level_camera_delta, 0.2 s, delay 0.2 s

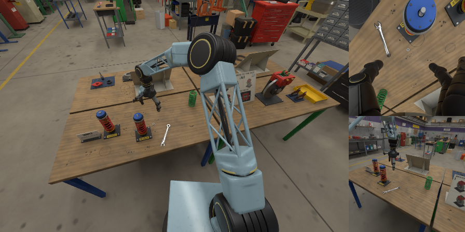R -180 688 687, -2 100 -4, -88 0 48, 122, tips 0 -75 176, 30 124 157, 0 70 178, -30 125 157. Camera 934, 0 76 65, 100 0 0

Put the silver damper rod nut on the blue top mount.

R515589526502476499473t500511500i500499501m500482500r500500500
